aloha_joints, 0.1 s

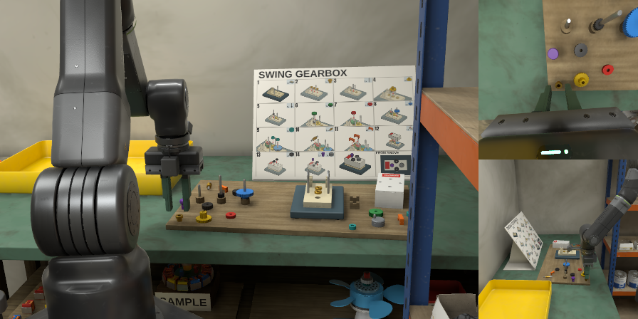R joints -39 34 107 0 39 7, 400 195 50, 0 0 -100, 53 -85 0, 26. Torso joints 440. Base. Camera -322 -582 467, 73 61 -30, 63 -77 -4
[-0.684, 0.593, 1.870, 0.006, 0.677, 0.121, 0.24, 0.440, 0.000, 0.000, 0.000]

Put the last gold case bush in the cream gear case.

[-0.683, 0.623, 1.877, -0.001, 0.639, 0.121, 0.24, 0.440, 0.000, 0.000, 0.000]
